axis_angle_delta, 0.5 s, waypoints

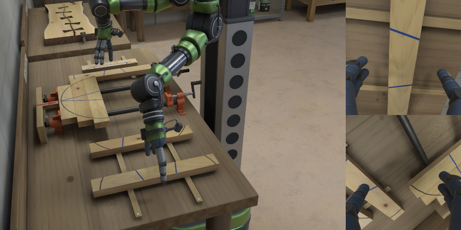R 352 -200 141, 15 27 -95, 48 82 30, 122, tips 0 -70 145, 12 69 147, -12 69 146. L 319 480 67, 0 0 -100, 1 100 0, 121, tips 0 70 145, 12 -69 147, -12 -69 146. Base. Camera 546 1368 799, -26 -81 -52, -95 31 -2

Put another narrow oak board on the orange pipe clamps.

right position: -3.3 -7.1 -4.5; rotation: -0.50 0.17 0.85 26.1; gripper: 12.2; thumb: 0.0 -0.1 0.0; index: 0.0 0.0 0.0; middle: 0.0 0.0 0.0
left gripper: 12.2; thumb: 0.0 -0.1 0.0; index: 0.0 0.1 -0.1; middle: 0.0 0.0 0.0
base: 0.0 0.0 0.0
